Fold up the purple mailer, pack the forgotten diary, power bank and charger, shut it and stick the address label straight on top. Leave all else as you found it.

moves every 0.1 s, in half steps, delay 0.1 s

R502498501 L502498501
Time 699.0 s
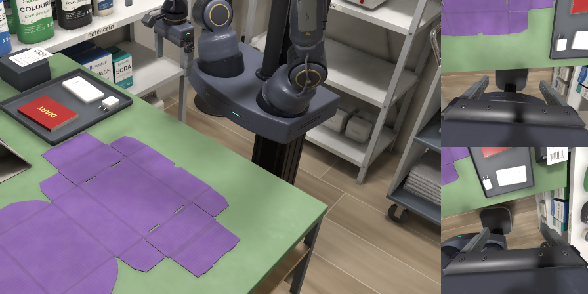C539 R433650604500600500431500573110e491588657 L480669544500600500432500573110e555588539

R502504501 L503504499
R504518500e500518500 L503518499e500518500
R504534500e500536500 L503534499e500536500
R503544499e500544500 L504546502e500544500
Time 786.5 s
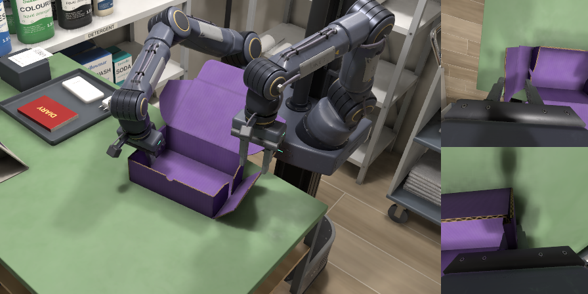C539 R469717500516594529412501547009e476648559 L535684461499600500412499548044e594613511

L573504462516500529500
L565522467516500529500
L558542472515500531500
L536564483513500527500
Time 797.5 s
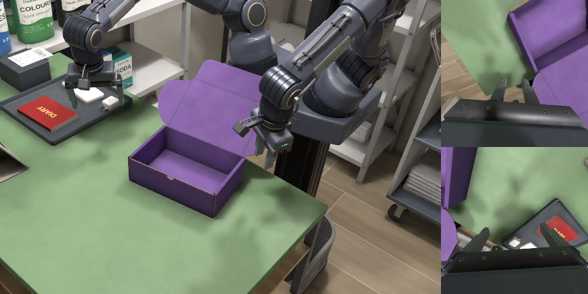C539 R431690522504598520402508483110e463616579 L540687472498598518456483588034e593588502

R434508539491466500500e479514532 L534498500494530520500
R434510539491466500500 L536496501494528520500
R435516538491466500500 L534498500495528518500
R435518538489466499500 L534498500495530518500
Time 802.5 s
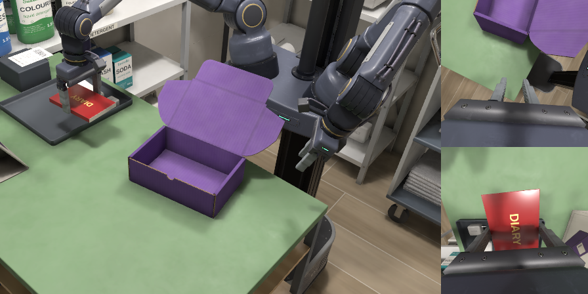C539 R423693526500600501445500417100e457617595 L561686471467593517526491596034e621583508

R596486447498496499500
R596490447
R595496449500496500500
R595500449e514498460
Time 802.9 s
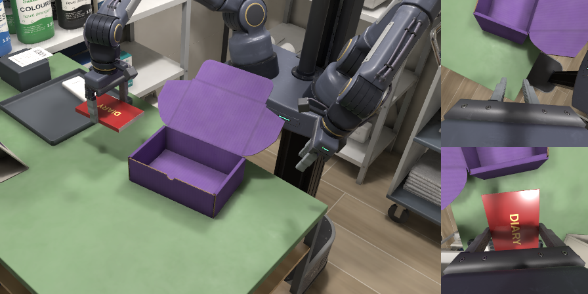C539 R441691516500600500446500416100e461612589 L561686471467593517526491596034e621583508

R596502447498496499500
R594504448
R595506449500496500500
R595508449500496500500
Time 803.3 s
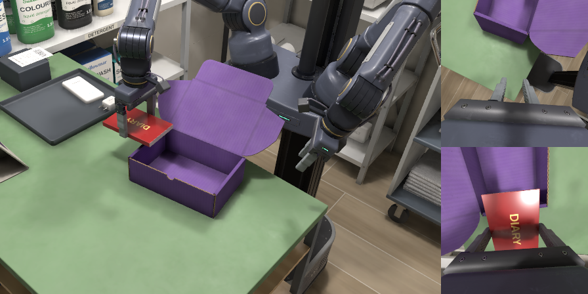C539 R463693503500600500449500414100e465612580 L561686471467593517526491596034e621583508

R594506448500496500500
R595506449
R592504451498496499500e532518444
R584504454498496499500
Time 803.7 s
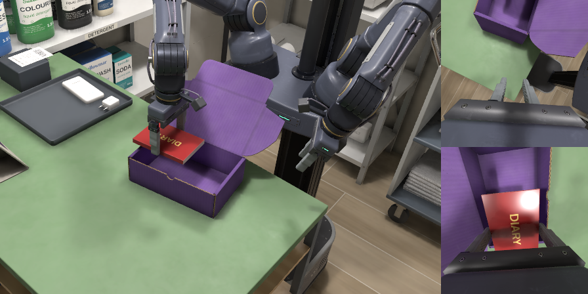C539 R484694491499600500451500413100e472613567 L562686471467593517526491596034e621583508

R564504466
R531500485
hold
hold
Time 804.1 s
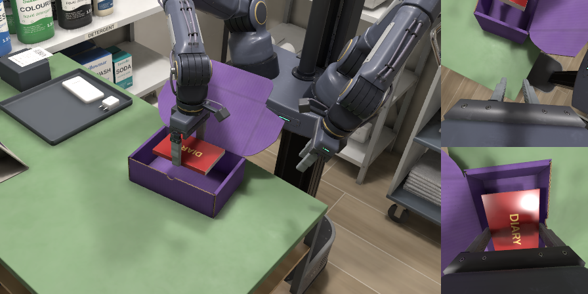C539 R495695485500600500452500412100e478615559 L562686471467593517526491596034e622584508

hold
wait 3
R498498504
hold
hold
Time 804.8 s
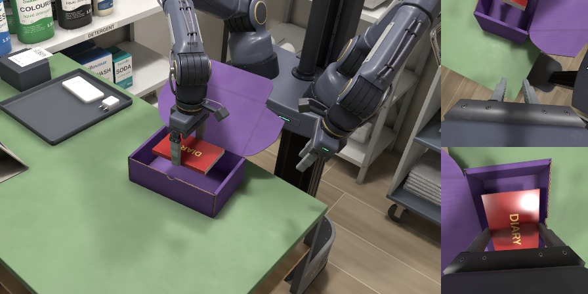C539 R494695485500600500452500412100e478615559 L562686471467593517526491596034e622584508

hold
R501534503
R500570504
R499580506
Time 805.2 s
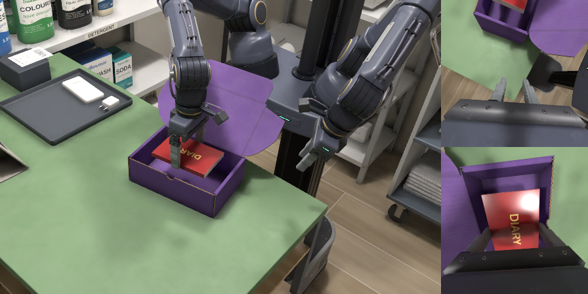C539 R494701485500600500453500412100e477616559 L562686471467593517526491596034e622584508

R500568504
R500554504500500500500
R500540504
R500528504
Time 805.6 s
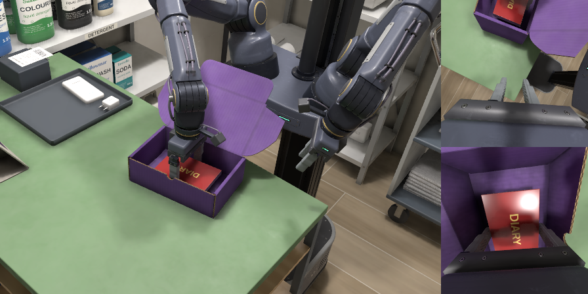C539 R494715486500600500452500412100e476623555 L562686471467593517526491596034e622584508

R499520502
R501512503
R501502503
hold
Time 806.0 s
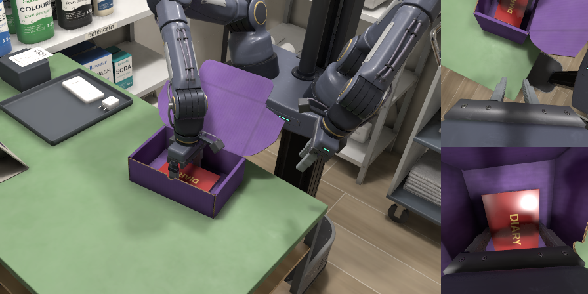C539 R494719486500600500453500412100e476625554 L562686471467593517526491596034e622584508

hold
R501500503500500500510
R501500503500500500507e493510501
Re493510501
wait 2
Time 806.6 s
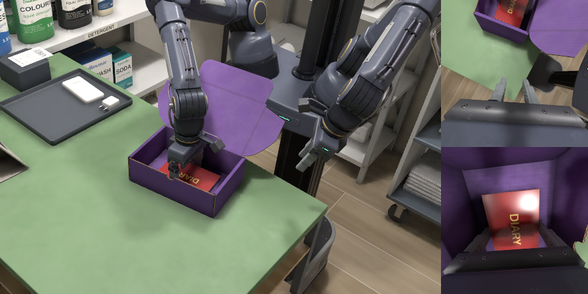C539 R494719486500600500453500412107e475626554 L561686471467593517526491596034e621583508

R499498502
R499474502
R499432502
R501400503
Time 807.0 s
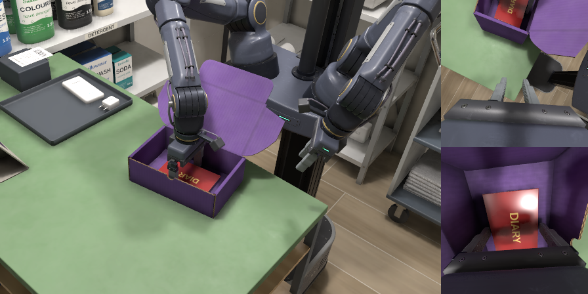C539 R494717486500600501452500412107e475626555 L562686471467593517526491596034e621583508

R501398503
R492402511
R474420532500502500500
R452444552500504500500
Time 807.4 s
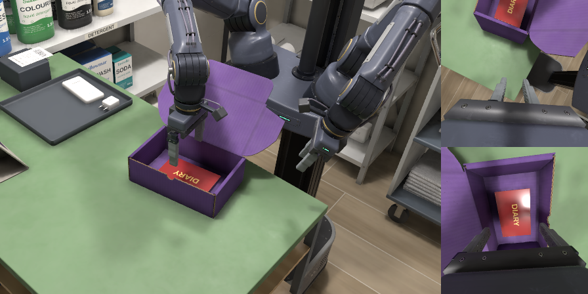C539 R493696487500600500453500412107e477615560 L562686471467593517526491596034e621583508

R439476567501506498500
R430496576500506500500e461484572
R429502578500506500500
R428504580500506500500
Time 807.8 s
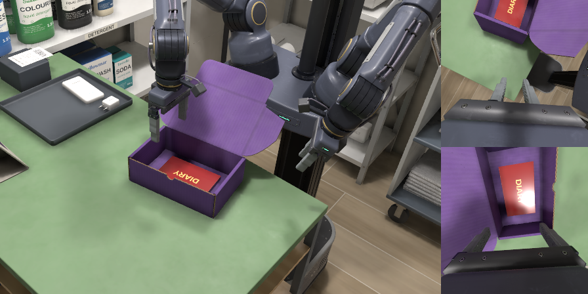C539 R479689502500600500449500414107e471608574 L561686471467593517526491596034e621583508

R429504578500506500500
R431502579500508500500
R430504581500508500500
R432506577500506500500
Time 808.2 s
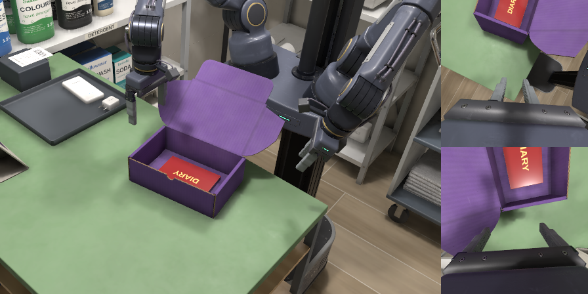C539 R464690518500600499444500417107e467604590 L561686471467593517526491596034e621583508

R430508576502506501500
R430510576502506501500e490502556
R429512578500506500500
R432514577500506500500
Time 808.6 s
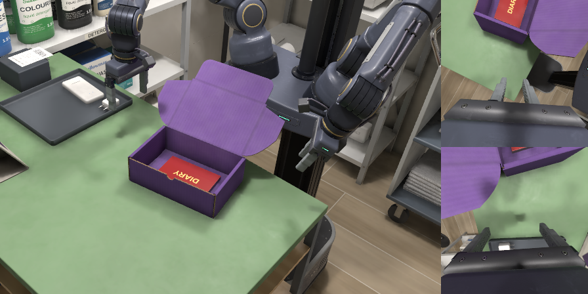C539 R451692533500600500441500419107e465603604 L561686471467593517526491596034e621583508

R432514577500508500500
R431514574500508500500
R430514576500506500500
R432514577500506500500
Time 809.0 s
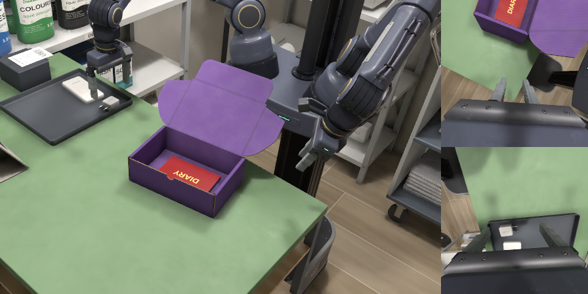C539 R433696551501600500437500423107e464603614 L561686471467593517526491596034e621584508

R433514575502506501500
R434514573502506501500e489518533
R430514576499508502500e487524534
R433514575499508502500
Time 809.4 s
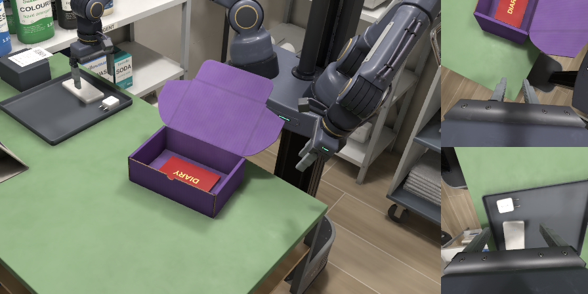C539 R418699567501600500433500426107e463606621 L561686471467593517526491596034e621583508

R441514568500506500500
R455510551
R480504525
hold
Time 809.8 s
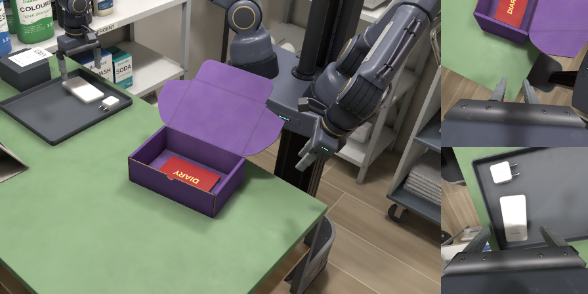C539 R407702580501600499430500428107e461611627 L561686471467593517526491596034e621584508

hold
hold
hold
hold
R504498497
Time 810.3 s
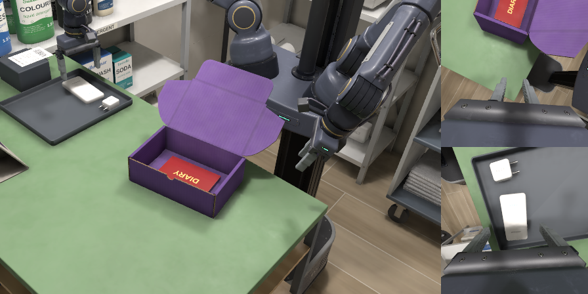C539 R407702580501600500430500428107e461611627 L561686471467593517526491596034e621584508

hold
hold
hold
R502528501500500500479
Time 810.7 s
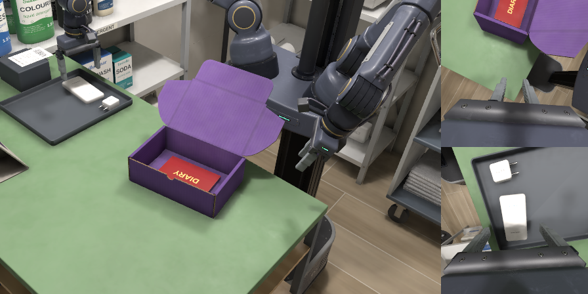C539 R407702579501600500430500428107e461611627 L561686471467593517526491596034e621584508

R502558501501500503500
R502560501
R502546501
R502536501
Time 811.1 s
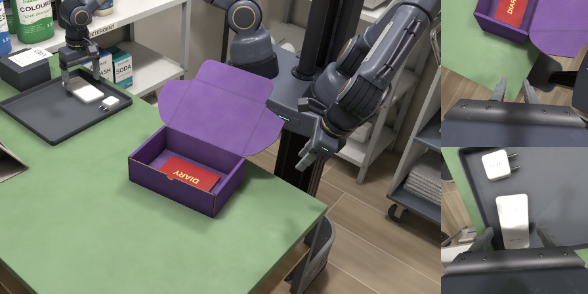C539 R407713579500600500430500428086e458615626 L561686471467593517526491596034e621584508

R502530501
R502518501
R502504501
hold
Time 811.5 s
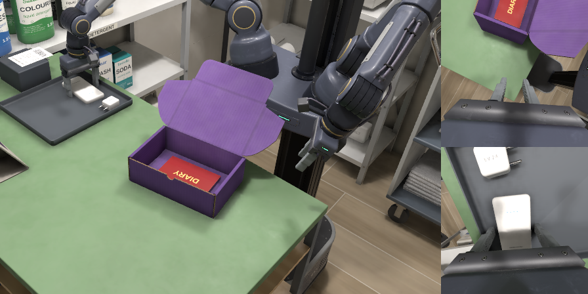C539 R407718580500600500430500428086e456618625 L561686471467593517526491596034e621584508

hold
R502498501500498500466
hold
R502498501500500500500
hold
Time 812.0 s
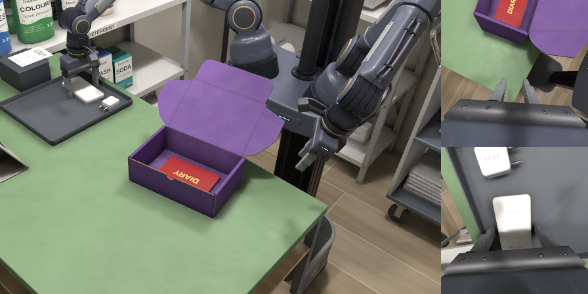C539 R407718580500600500431500428086e456618625 L561686471467593517526491596034e621584508

hold
hold
R502474501
R502432501
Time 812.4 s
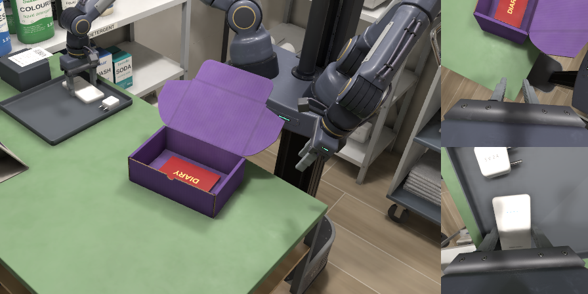C539 R407718580500600500431500428068e456618625 L561686471467593517526491596034e621584508

R512406490e526456507
R527404476500498500500
R543430457500496500500
R559458436500494500500
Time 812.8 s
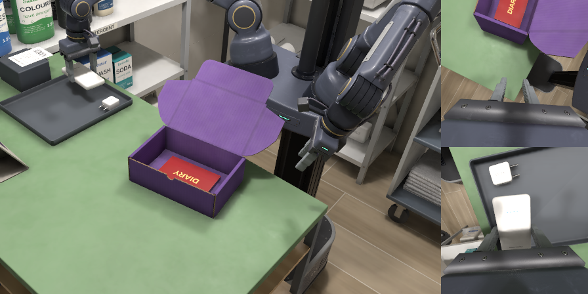C539 R409702577500600500431500427068e461610626 L561686471467593517526491596034e621583508

R570478428500494500500
R573484426500494500500
R573484426500494500500
R572484425500494500500
